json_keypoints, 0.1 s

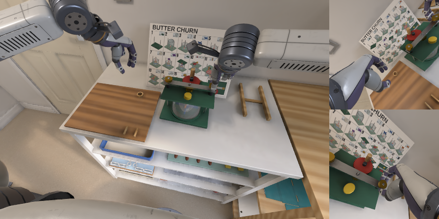R 557 -76 179, -1 1 -100, 99 -14 -1, 21, tips 14 29 124, 25 66 125, 6 65 125, -10 43 56, -22 42 51. L 532 240 231, 0 0 -100, -95 32 0, 30, tips 15 -24 124, 24 -69 125, 6 -70 126, -10 -40 66, -21 -39 59. Base. Head 12 51. Camera 125 15 532, 62 13 -77, 21 -98 0
{"right": {"points": [557.5, -77.0, 298.9, 536.2, -72.9, 179.1, 576.9, -78.9, 178.7], "thumb": [14.2, 29.1, 123.5], "index": [24.5, 65.6, 125.2], "middle": [6.3, 64.8, 124.7], "ring": [-9.9, 42.9, 55.6], "little": [-21.7, 41.7, 50.6]}, "left": {"points": [532.2, 239.8, 351.4, 508.0, 247.8, 231.5, 555.8, 231.8, 231.4], "thumb": [14.9, -24.2, 124.1], "index": [23.5, -69.5, 124.9], "middle": [6.3, -69.8, 125.5], "ring": [-9.5, -40.1, 65.8], "little": [-21.4, -39.4, 59.2]}, "base": [0.0, 0.0, 0.000], "head": [0.208, 0.882]}

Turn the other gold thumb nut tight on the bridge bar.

{"right": {"points": [558.0, -74.9, 299.8, 547.4, -66.0, 179.9, 567.9, -82.8, 179.7], "thumb": [17.3, 44.8, 118.7], "index": [22.6, 55.9, 122.3], "middle": [6.2, 57.9, 122.4], "ring": [-10.0, 43.2, 55.4], "little": [-21.3, 41.7, 50.6]}, "left": {"points": [531.9, 240.4, 351.4, 507.7, 248.3, 231.4, 555.8, 232.2, 231.4], "thumb": [15.3, -24.6, 124.1], "index": [23.5, -69.6, 124.9], "middle": [6.3, -69.7, 125.3], "ring": [-9.5, -39.8, 65.3], "little": [-21.2, -39.5, 59.3]}, "base": [0.0, -0.1, 0.000]}
